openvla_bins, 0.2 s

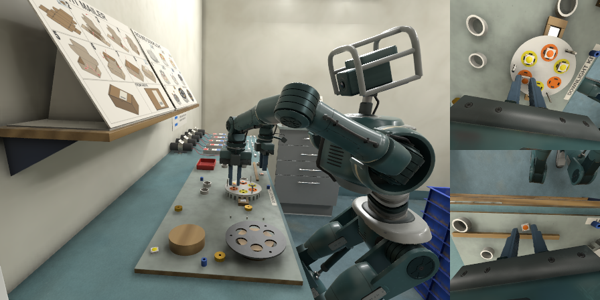R 177 78 1088, -4 97 25, 20 26 -95, 26. L 35 118 858, -3 97 24, 100 5 -5, 17. Base. Camera 392, 3 -97 -25

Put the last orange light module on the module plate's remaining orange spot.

127 139 131 127 131 128 59 127 131 129 128 128 128 22 128 128 128
